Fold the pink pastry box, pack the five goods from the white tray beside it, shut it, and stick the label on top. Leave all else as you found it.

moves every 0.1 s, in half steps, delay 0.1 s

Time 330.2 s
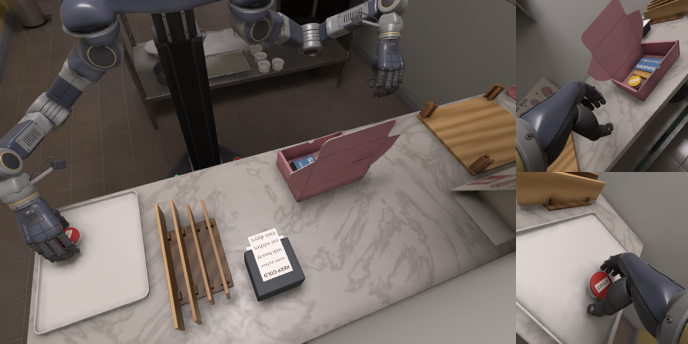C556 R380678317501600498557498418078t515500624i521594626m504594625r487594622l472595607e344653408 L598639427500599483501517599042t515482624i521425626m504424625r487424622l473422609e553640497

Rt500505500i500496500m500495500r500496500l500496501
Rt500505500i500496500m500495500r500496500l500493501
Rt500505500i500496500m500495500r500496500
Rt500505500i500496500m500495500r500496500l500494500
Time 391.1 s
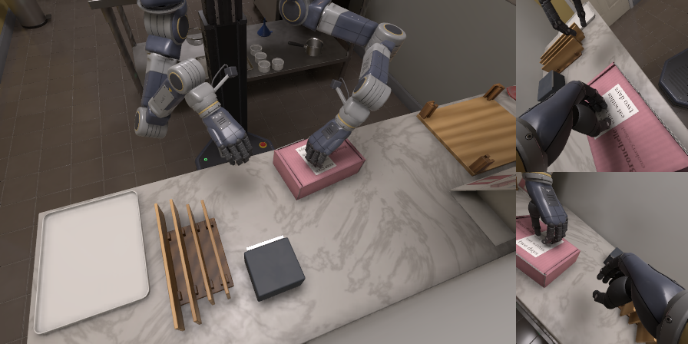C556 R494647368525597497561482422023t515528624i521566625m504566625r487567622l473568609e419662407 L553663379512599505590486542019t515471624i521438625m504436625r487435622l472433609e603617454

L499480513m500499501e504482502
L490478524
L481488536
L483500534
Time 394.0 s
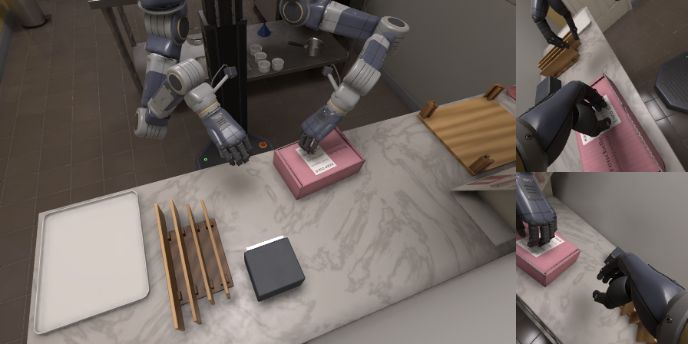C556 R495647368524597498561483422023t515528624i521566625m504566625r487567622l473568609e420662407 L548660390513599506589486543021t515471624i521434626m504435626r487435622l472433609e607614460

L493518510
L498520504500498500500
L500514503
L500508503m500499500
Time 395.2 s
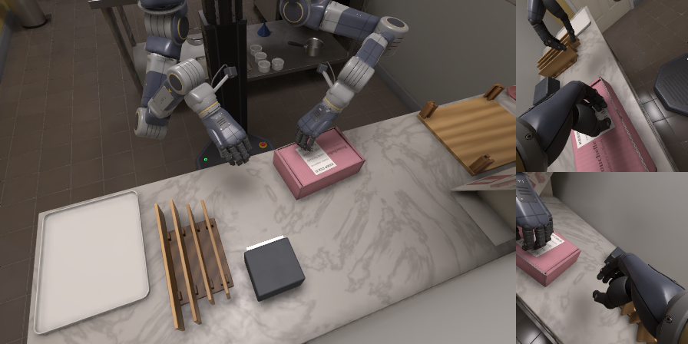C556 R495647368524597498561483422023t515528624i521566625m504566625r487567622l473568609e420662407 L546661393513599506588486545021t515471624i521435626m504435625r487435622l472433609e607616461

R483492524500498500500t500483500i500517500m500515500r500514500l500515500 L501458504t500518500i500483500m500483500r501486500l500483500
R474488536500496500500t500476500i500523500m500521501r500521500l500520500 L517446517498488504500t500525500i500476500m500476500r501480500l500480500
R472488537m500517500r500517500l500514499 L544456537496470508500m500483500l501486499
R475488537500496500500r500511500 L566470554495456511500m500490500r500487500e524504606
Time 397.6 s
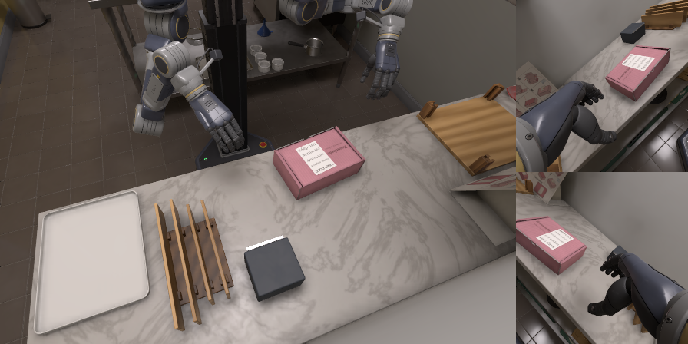C556 R486643380524597498563483424073t515502624i521590625m504590625r487591622l472592608e416663411 L594642432483598491495509600073t515497624i521410626m504409625r488409622l473409609e594622535

hold
hold
hold
hold
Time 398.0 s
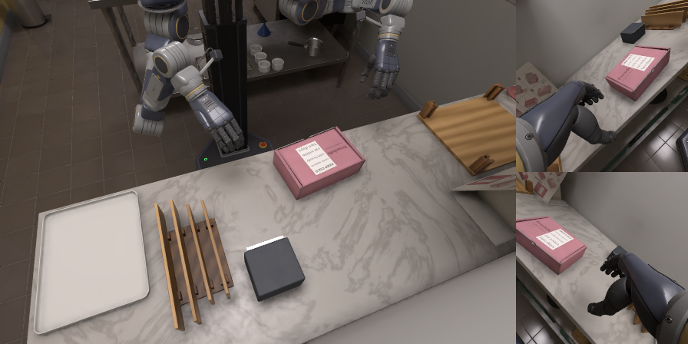C556 R486643380524597498563483424073t515502624i521590625m504590625r487591622l472592608e416664411 L594642432483598491495509600073t515497624i521410626m504409625r488409622l473409608e594622535

hold
hold
hold
hold
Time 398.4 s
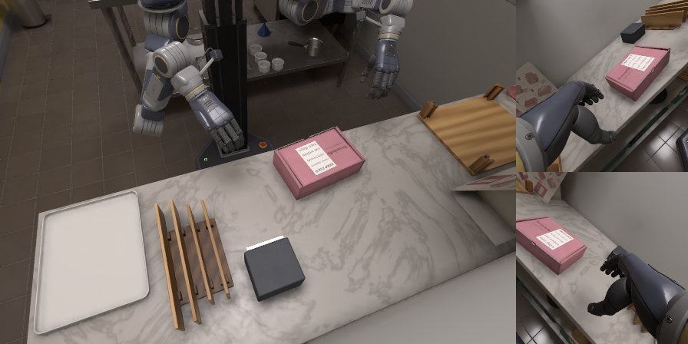C556 R486643380524597498563483424073t515502624i521590625m504590625r487591622l472592608e416664411 L594642432483598491495509600073t515497624i521410626m504409625r488409622l473409608e594622535

done
